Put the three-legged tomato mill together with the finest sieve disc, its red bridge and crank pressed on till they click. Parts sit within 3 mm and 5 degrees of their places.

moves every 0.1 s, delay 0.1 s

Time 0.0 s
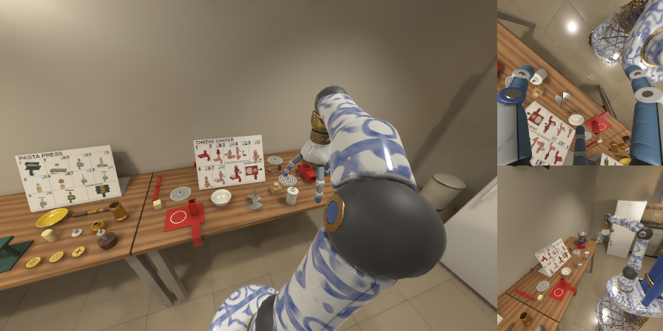C535 R552592356500600500413500450142t500418647i571541647m429541647e533540278

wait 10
R500498500
R500492500e500492500
R500485500e500484500
R500478500e500478500
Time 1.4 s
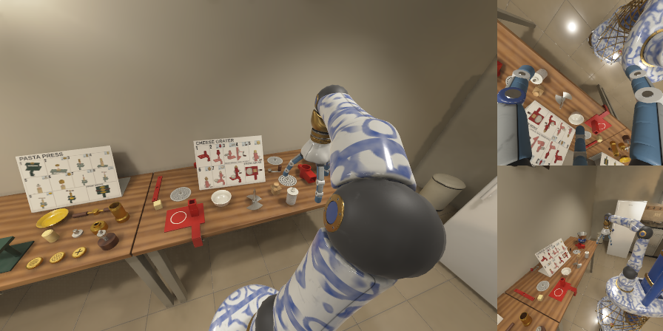C535 R552592356500600500413500450142t500418647i571541647m429541647e533541278

R500473500e499478501
R500473500e499478501
R500477500e500478501
R500479500e500479500
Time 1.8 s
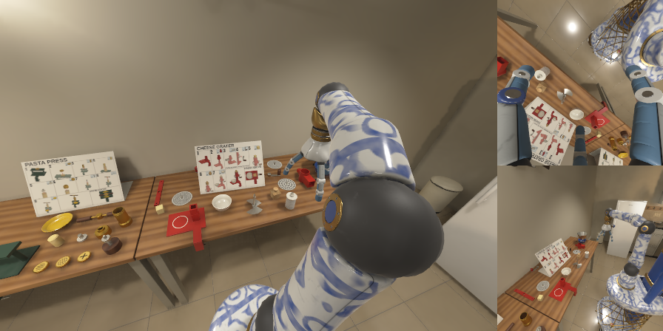C535 R552590356500600500413500450142t500418647i571541647m429541647e533541278

R500479500e500479500
R500480500e500479500
R500479500e500479500
R500479500e500479500
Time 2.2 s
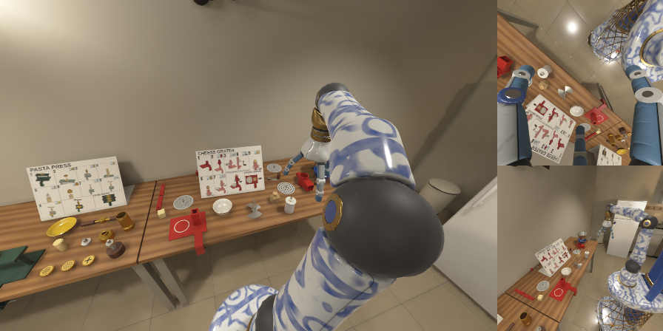C535 R552590356500600500413500450142t500418647i571541647m429541647e533541278

R500480500e500479500
R500484500e501479499
R500491500e501485499
hold
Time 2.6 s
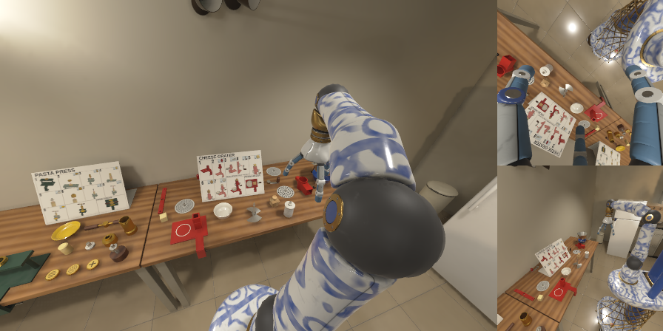C535 R552592356500600500413500450142t500418647i571541647m429541647e533541278

hold
hold
hold
hold
B500496499
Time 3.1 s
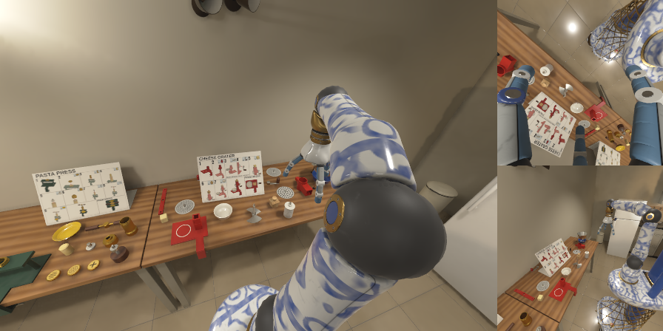C535 R552592356500600500413500450142t500418647i571541647m429541647e533540278

B501485496
R501500501 B503472493
B504464491
B504464491
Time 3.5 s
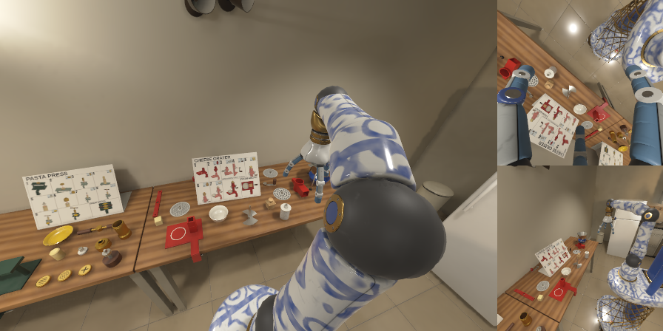C535 R552592356500600500413500450142t500418647i571541647m429541647e531540277

B502473493
B501486497
B502494498
B505490497
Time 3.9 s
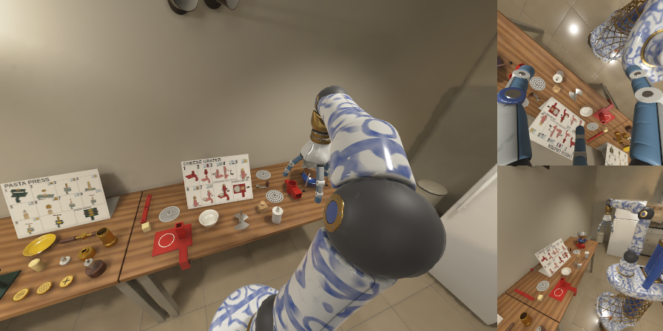C535 R552592356500600500413500450142t500418647i571541647m429541647e532540277

B509481495
B513471493
B517462491
B520455489
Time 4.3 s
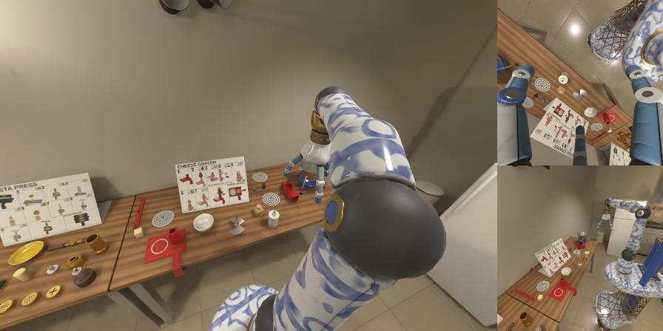C535 R552592356500600500413500450142t500418647i571541647m429541647e532540276

B522449487
B524444485
B526439484
B528436484
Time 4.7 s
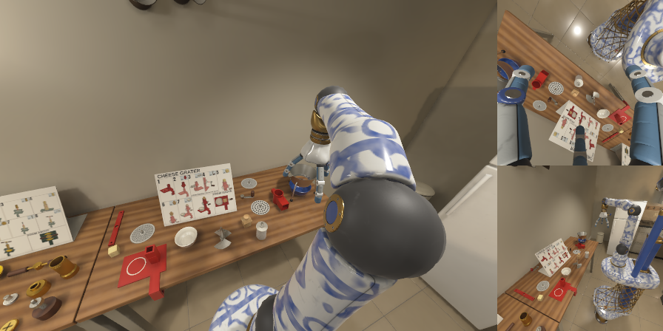C535 R552592356500600500413500450142t500418647i571541647m429541647e531540275

B529434484
B529434483
B528435483
B527436484
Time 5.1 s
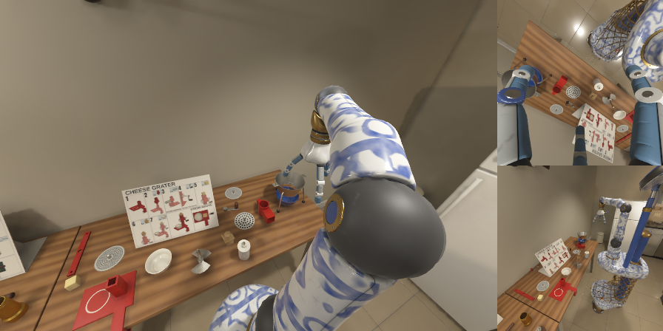C535 R552592356500600500413500450142t500418647i571541647m429541647e531540275

B526440485
B524445486
B522450487
B519456489
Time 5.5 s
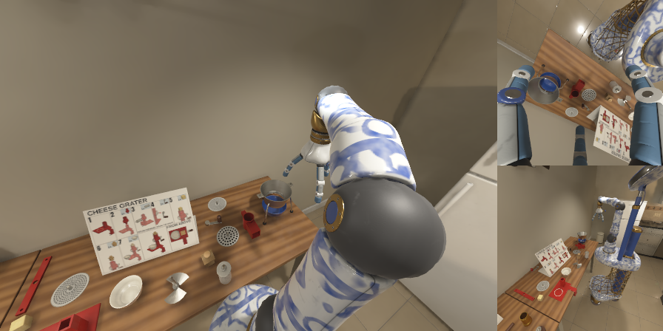C535 R552592356500600500413500450142t500418647i571541647m429541647e531540275

B516463491
B512472493
B509481495
B505490497
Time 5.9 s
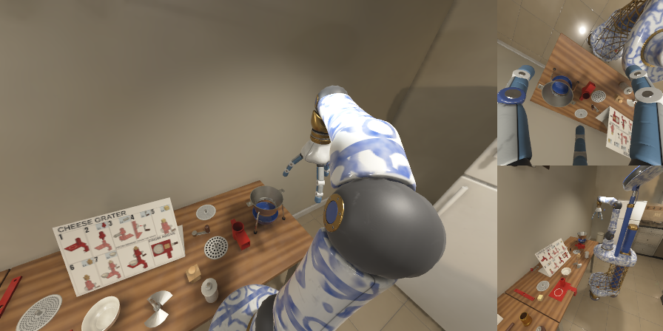C535 R552592356500600500413500450142t500418647i571541647m429541647e532540277

B505493498
B512488495
B522478492
B528471490
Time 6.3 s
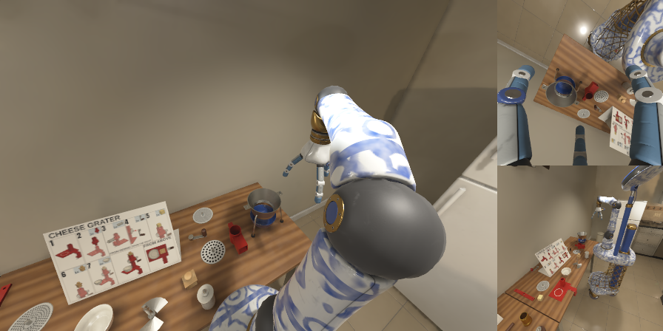C534 R552592356500600500413500450142t500418647i571541647m429541647e533540277

B527472490
B518482493
hold
hold
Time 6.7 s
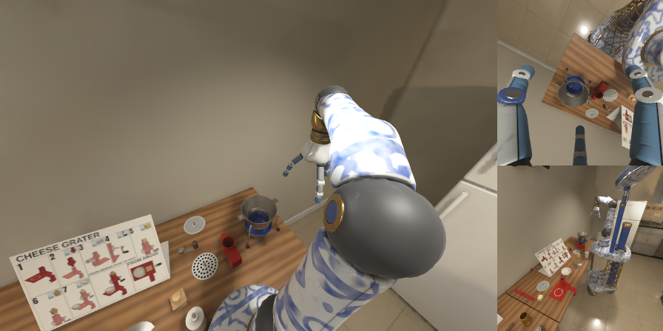C535 R552592356500600500413500450142t500418647i571541647m429541647e532540276

hold
hold
hold
hold
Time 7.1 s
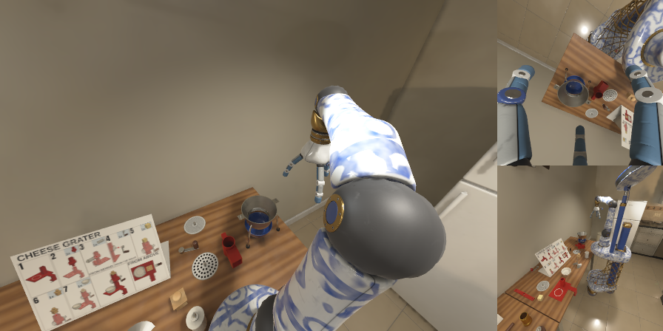C535 R552592356500600500413500450142t500418647i571541647m429541647e533540277

R488508504500502500500t500502500i498499500m502499500
R475517509500505500500t500508500i493496500m507496500
R460527514500508500500t500512500i490494500m510494500
R450534517500510500500t500511500i490495500m509495500
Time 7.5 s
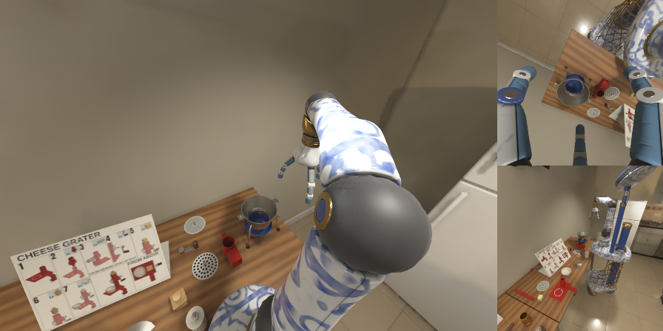C535 R545597358500600500411500454137t500423647i566538647m434538647e530540278

R445538519500511500500t500509500i491495500m509495500e451499518
R442540520501512500500t500506500i491495500m509495500e447503520
R443541520501513501500t500505500i491494500m509495500
R443540520501512501500t500505500i491494500m509495500
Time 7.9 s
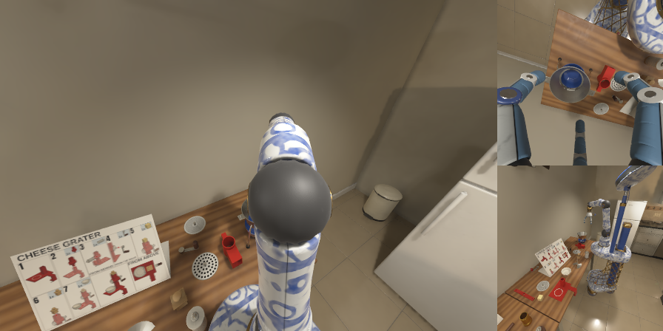C535 R522613366501600499405500469112t500435647i555532647m445532647e511540286

R443540520501512501500t500506500i491494500m509495500
R443541520501512501500t500507500i490495500m509495500
R443540520501511501500t500508500i490495500m510494500
R443541520501511501500t500508500i490495496m510494497e456526521
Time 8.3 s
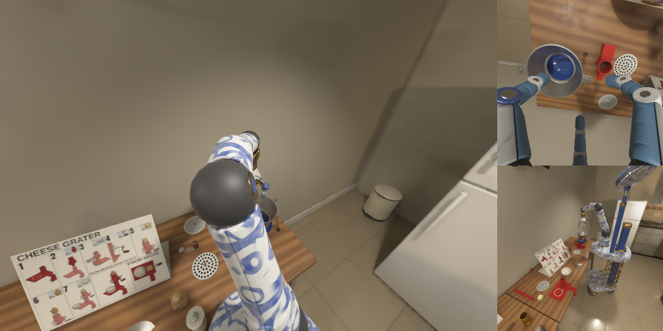C535 R499630375500600499401500487091t500442647i544525647m455526647e491546295

R443541520501511501500t500508500i490494492m510494494e456530521
R443542519501512500500t500508500i490494489m510494489
R444541519501512501500t500509499i490494489m510494488
R443542519501511501500t500511493i490494492m509495491
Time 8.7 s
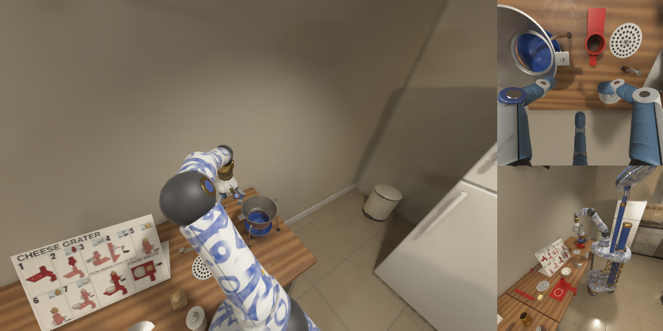C535 R476647383501600499400501503065t500452647i531518638m468518639e473558305

R444543520501511501500t500512489i491495496m509495495
R444543519501511501500t500512487i492495499m508495499e472543519
R445544519501511501500t500511492i495497500m505497500e475546519
R446544518501511501500t500509496m504498500e479548520
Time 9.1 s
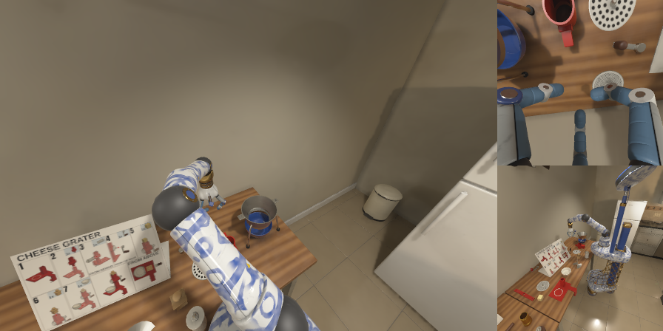C535 R453665391501600499402502519039t500467635i521512633m478512633e460575313

R448546518501510502500t500507499e484550521
R452544516501509502500t500505499e490549521
R464538512501507502500t500505500e495541517
R477529507501505501500t500503500e498529511
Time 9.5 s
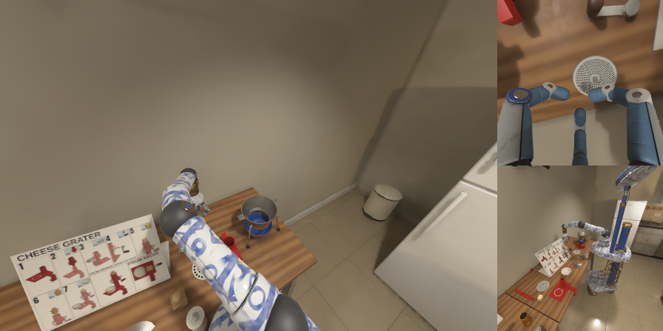C535 R433683398501600499406501533030t500475633i519511633m481511633e454596322

R489516503t500502500e499515505
Re500503502
hold
R500499501500500501500
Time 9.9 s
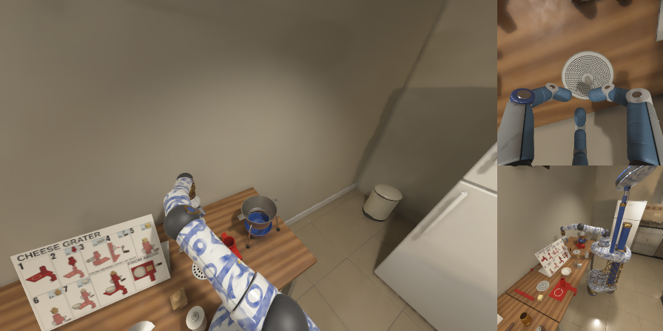C535 R429689400501600500407501536028t500478633i519511633m481511633e453604325

hold
hold
R494513498
R489528497
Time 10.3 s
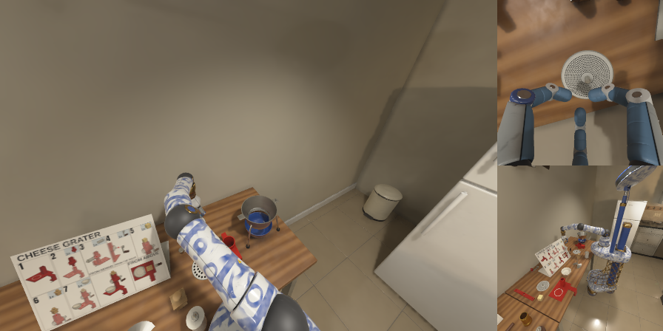C535 R428690400500600500407500536028t500478633i519511633m481511633e453604326

R490536498
R494536499e498526504
R497527500e499520501
R499517500
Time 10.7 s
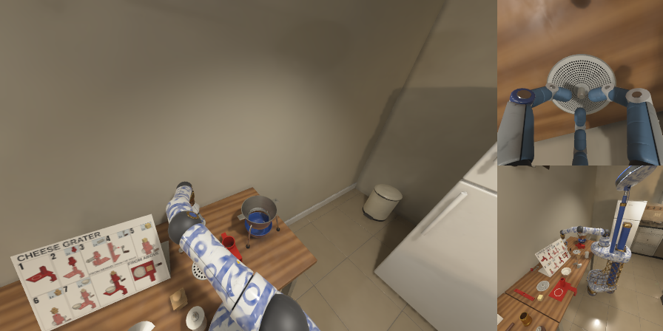C535 R425704399500600500407501536028t500478633i519511633m481511633e453613327

R500507500
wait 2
Rt500503500i497498500m502498500
Rt500505500i495497500m504497500
hold
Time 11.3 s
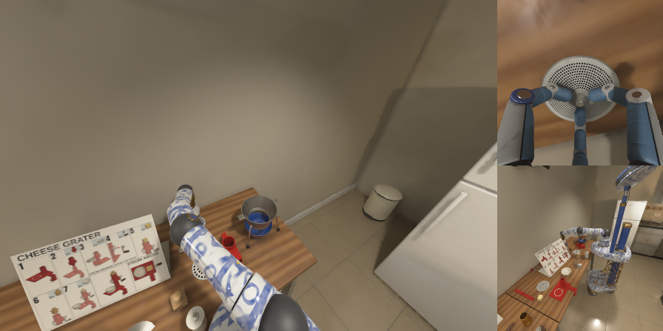C535 R425707399500600500407500536027t500478633i519511633m481511633e453616328

Rt500504500i495497500m504498500
Rt500504500i495497500m504498500
Rt500504500i495497500m504498500
Rt500504500i495497500m504498500
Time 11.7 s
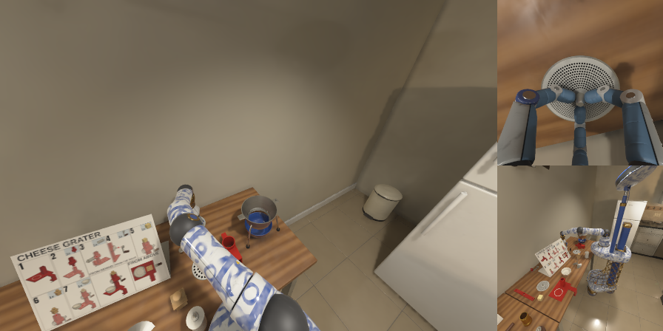C535 R425707399500600500407500536016t500484633i513508633m486508633e453616328

Rt500504500i500500499m504498500
Rt500499500m504498500
Rt500501498i497498497m502499498
Rt500503497i493495496m504497496
Rt500505497i492495496
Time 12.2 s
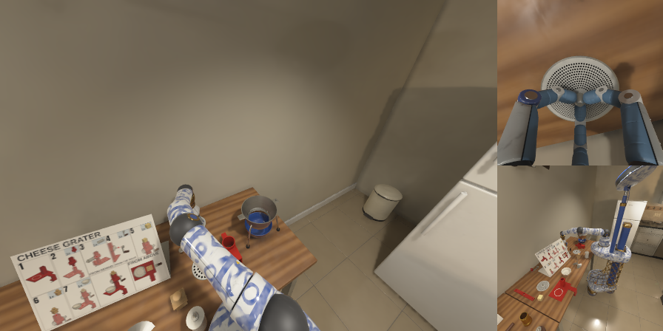C535 R425707399500600500407500536010t500486633i511507633m490506633e453616328

R500499499i494496497
R500493500
R500485500m504498497
R501477500
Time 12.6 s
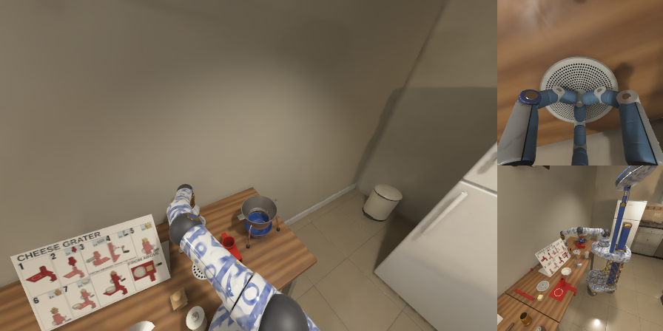C535 R425705399500600500407500536009t500487632i510506633m490506632e453616328

R503471499
R506460499500499500500i494496496m505498496
R511452499t500505497i493496496m506497496
R519446498i493495495e503464489
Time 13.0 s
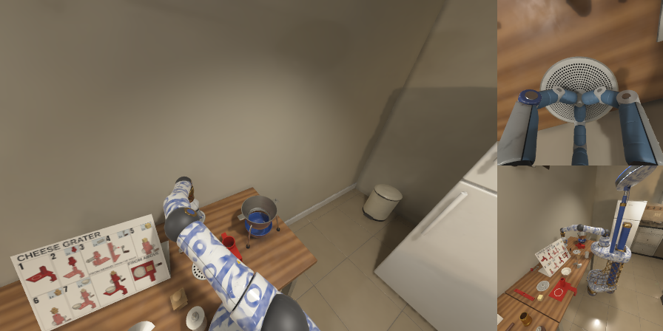C535 R426691399500600500406500535009t500487633i510506633m490506632e452607326

R527443498500499499500
R536443497500498499500
R545445496499497500500
R553451495499497500500e517459488
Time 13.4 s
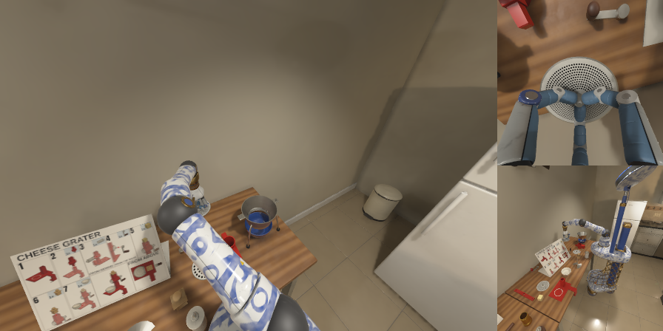C535 R439668398500600501406499534008t500487632i510506633m490506632e455590320

R557456495500497499500
R558464494500497499500
R561470495499496499500
R564476495499496499500
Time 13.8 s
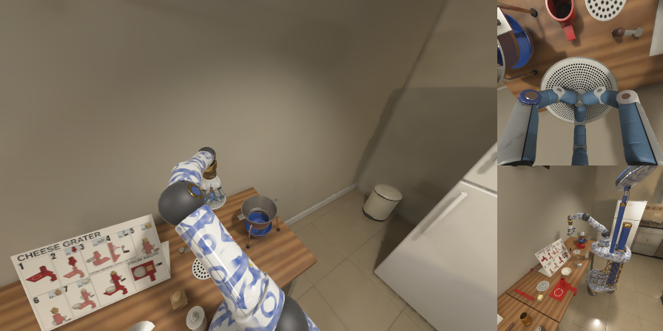C535 R462652395499600501404499529008t500487632i510506633m490506632e463573315

R565480494500496499500e523478497
R569485493500496499500e523482499
R570491494500496499500e524485503
R569502495500497499500
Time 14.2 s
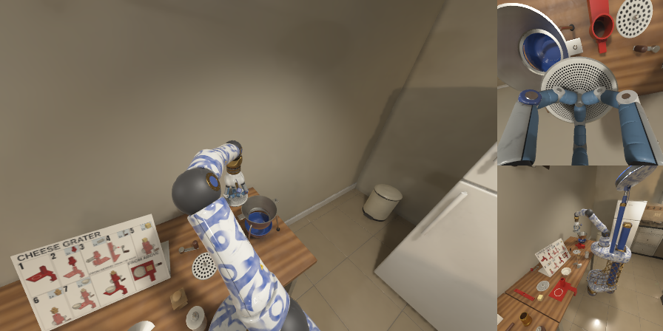C535 R489644392499600500403499523008t500487632i510506633m490506632e474563314

R564511494499497499500
R544519496
R524521498500499499500
R509515499
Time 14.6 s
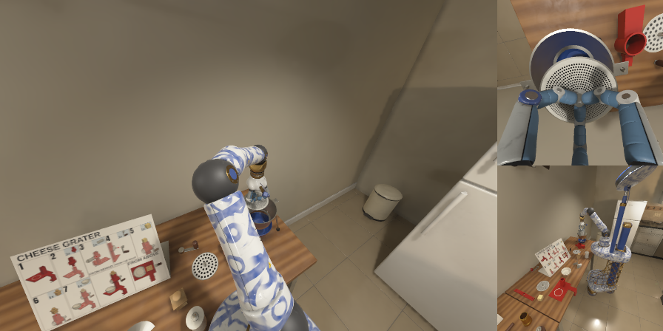C535 R511650390499600500402499520008t500487632i510506633m490506632e483560318

hold
hold
hold
R502512500e496506505
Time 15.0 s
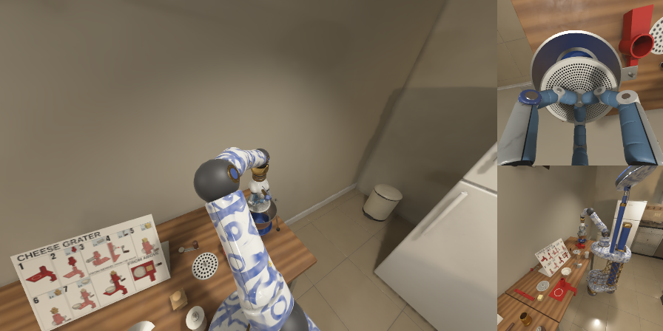C535 R513653389500600500402500520008t500487632i510506633m490506632e483561319

R504525499
R504535499
R503539499
R502540499e496516516
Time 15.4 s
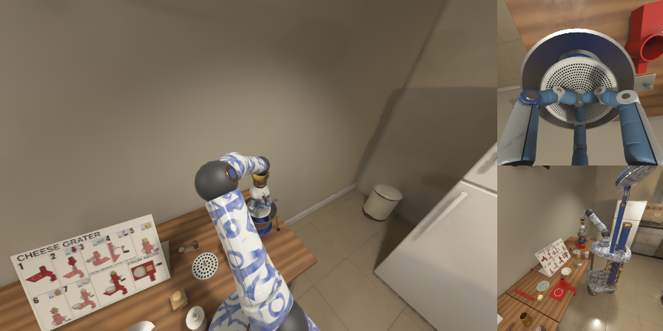C535 R514664389500600500402500520008t500487632i510506633m490506632e482564323

R501538500e496517515
R500528500e497513511
R500517500
R500511499
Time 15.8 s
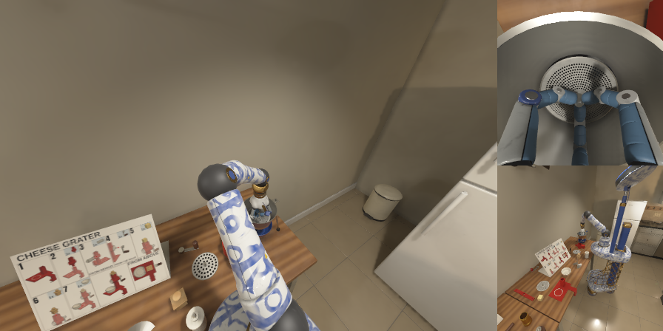C535 R514678389500600500402500520008t500487632i510506633m490506632e481571329

R500509499
R500505500
Rt500506496i494494495
hold
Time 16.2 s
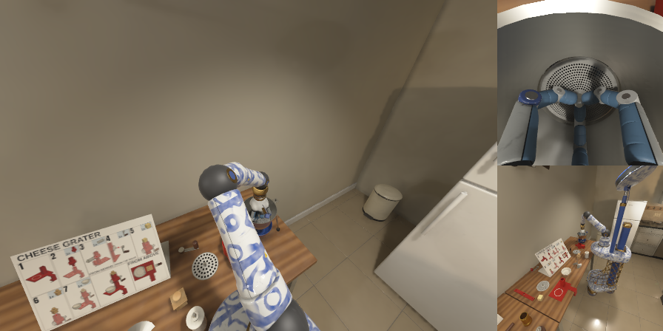C535 R514681389500600500402500520008t500487632i510506632m490506632e481572331

hold
Rt500503498i497497498m503498498
R500499500t500500501i499500500m501500500
Rt500499500i501501500m499500500
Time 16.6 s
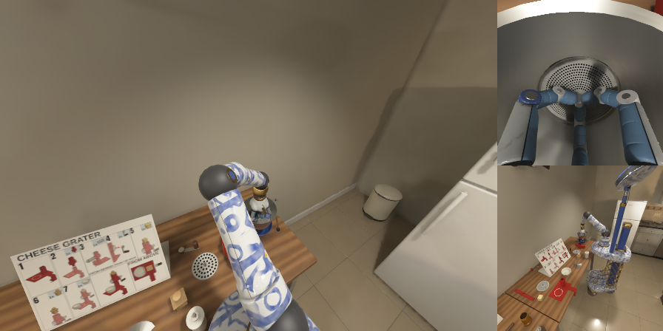C535 R514681389500600500402500520008t500487632i510506632m490506632e481572331

Rt500498500i501501500m498501500
Rt500498499i502501499
Rt500497499i502501499m497502499
Rt500493500i508505500m493504500
Rt500494500i507504500
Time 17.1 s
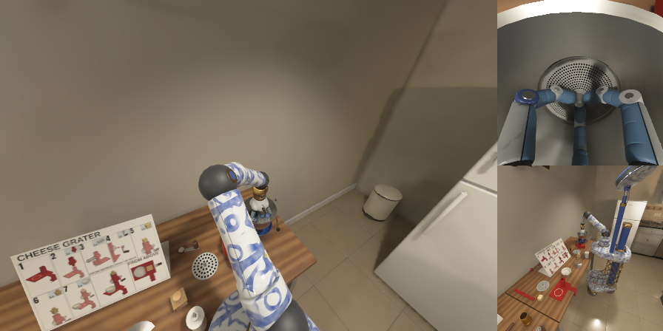C535 R514681389500600500402500520015t500483632i512507632m487507632e481572331

Rm495503501
Rt500499500
R500499500
R500489500
